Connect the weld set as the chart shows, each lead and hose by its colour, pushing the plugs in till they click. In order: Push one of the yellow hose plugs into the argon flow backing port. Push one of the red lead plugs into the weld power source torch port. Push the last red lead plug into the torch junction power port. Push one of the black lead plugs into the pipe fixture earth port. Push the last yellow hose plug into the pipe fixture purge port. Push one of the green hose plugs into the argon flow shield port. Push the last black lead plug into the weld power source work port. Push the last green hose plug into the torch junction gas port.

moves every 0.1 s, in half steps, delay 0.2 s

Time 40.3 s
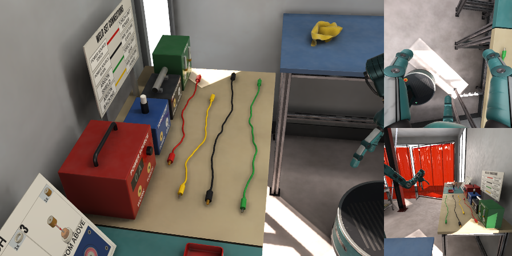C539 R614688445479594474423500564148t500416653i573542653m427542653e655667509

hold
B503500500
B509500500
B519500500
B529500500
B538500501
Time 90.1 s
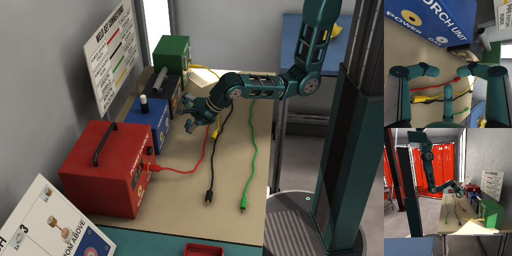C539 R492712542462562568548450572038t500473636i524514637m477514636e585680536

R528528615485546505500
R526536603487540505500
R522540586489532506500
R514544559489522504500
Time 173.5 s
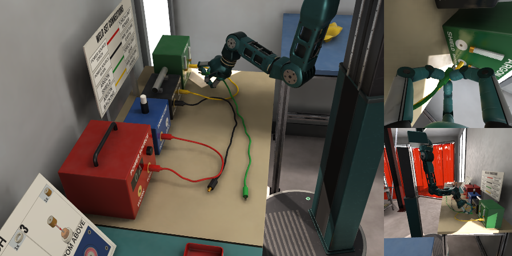C539 R501720616442557559486422561014t500483636i510506635m486508636e578679548

R479510505t500506496i501500501m508491492
Rt500505496m507492493
R499498498500500500500m507492493
Rm507492493
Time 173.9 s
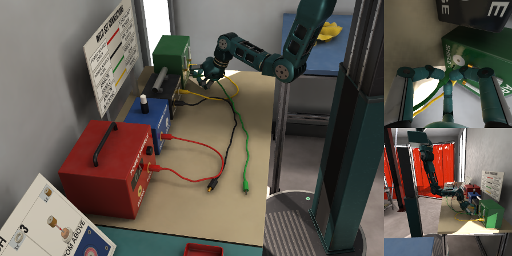C539 R494722618437557553476421556014t500483636i510506635m486508636e574677551

R500500500m507492493
Rm507492493
R496500499501498504500m507492493
R493500498503496508500m507493493
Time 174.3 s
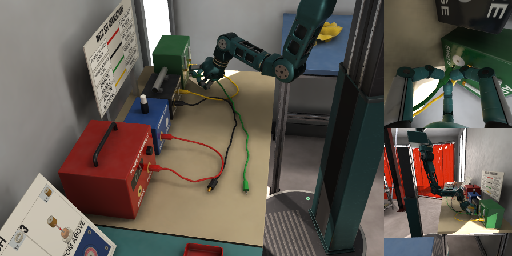C539 R494722617437557553476421556014t500483635i511506636m486508636e574677551

R492500496501496508500m507493493
R492500496501498508500m507493493
Rm507493493
Rm507493493
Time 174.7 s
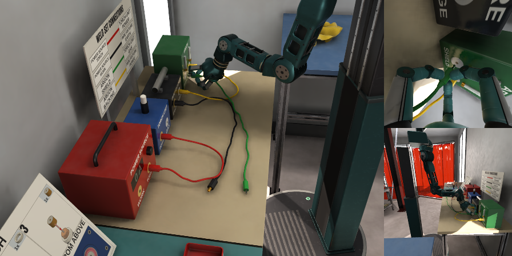C539 R493722617434554553478419555014t500483635i511506636m486508636e575678551

Rm507493493
Rm507492493
Rm507492494
Rm507492494
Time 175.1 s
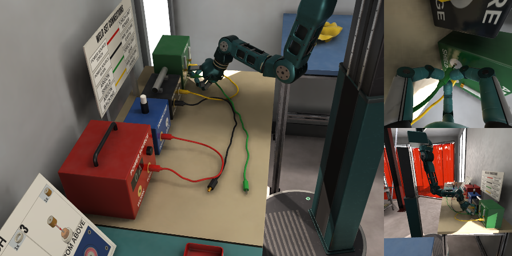C539 R492722617433552553480419555014t500483635i511506636m486508635e575678550

Rm507492494
R498500501m507492494
R496500501501498502500m507492494
R495500504501498504500m507492494
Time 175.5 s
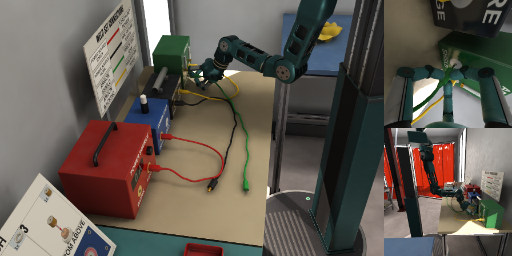C539 R492722617433552553480419555014t500483635i511506636m486508636e575678550

R495500504i501500500m507492493
R495500504m507492493
R492500503m507492494
R492500503m507493494
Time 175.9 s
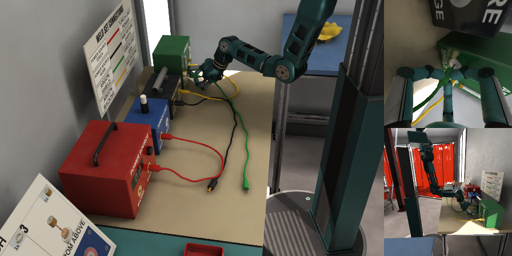C539 R491722618432551552481418554014t500483635i511507636m486508636e575678551

R492500501i500499500m507493494
R490498501t500506496i498499499m507492493
Ri497498499m508491493
Rt500507496i496497498m509491492
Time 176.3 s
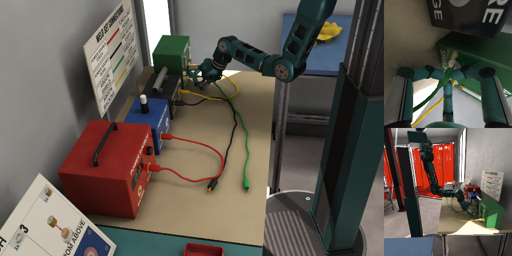C539 R491723618432551552481418554015t500483635i512507636m486508635e574677551

Rm509491492
R492500503m509491492
Rm509491492
R496500501i497498499m509491492
R498502501i497498499m509491492
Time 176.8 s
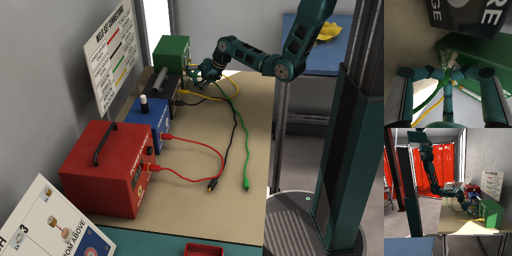C539 R490722618432551552481418554014t500483635i512507635m486508635e574677552

Ri497498499m509491492
R496502501i497498499m509491492
R494500500t500505498i500500501m506493495
Rm506493495
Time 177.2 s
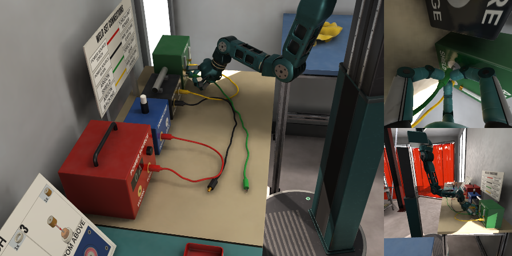C539 R490723618431551552481418554014t500483635i511506635m486508635e574677552

R496500499t500505497m506493494
Rm506493494
Ri499499500m507492494
Rt500506496i498498498m508492493
